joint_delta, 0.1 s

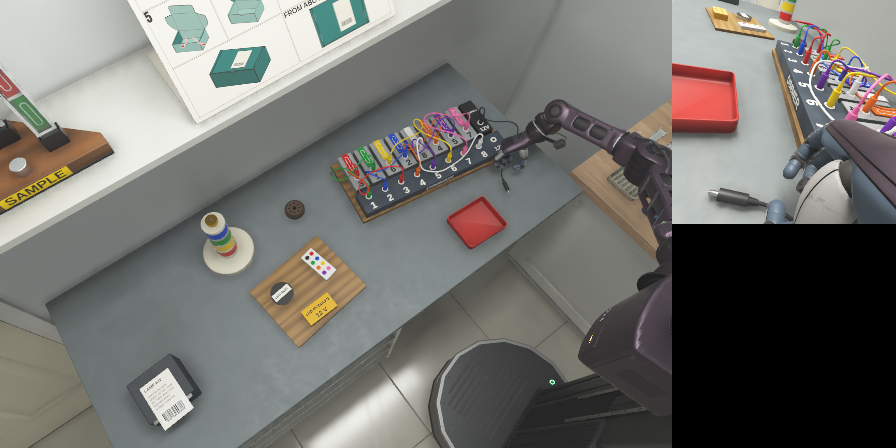R joints 43 61 -52 54 120 -68 -56, 471 -381 43, -22 30 -93, 80 60 0, 12, tips 15 22 90, 14 57 92, 5 36 62, -8 34 55, -18 33 50. Torso joints 794. Base. Camera 368 487 1261, 28 -32 -91, -77 -63 -2

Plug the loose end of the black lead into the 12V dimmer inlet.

R498499500499497503498501t500500500i500500500m500500500r500500499l500500500 B500500500
